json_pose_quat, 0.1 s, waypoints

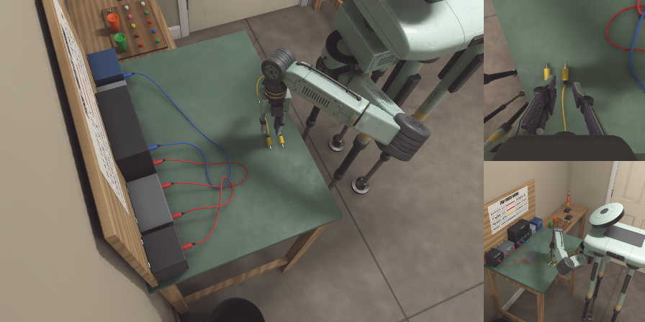R 490 90 62, 3 17 -98, 98 -22 0, 30. Base. Camera 858 616 1105, -21 -39 -90, -93 37 6
{"arm": {"position": [0.490, 0.090, 0.062], "rotation": [0.058, -0.777, -0.623, -0.068], "gripper": 0.030}, "base": [0.000, 0.000, 0.000]}

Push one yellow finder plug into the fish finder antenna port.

{"arm": {"position": [0.490, 0.090, 0.048], "rotation": [0.057, -0.778, -0.622, -0.068]}, "base": [-0.001, 0.000, 0.000]}
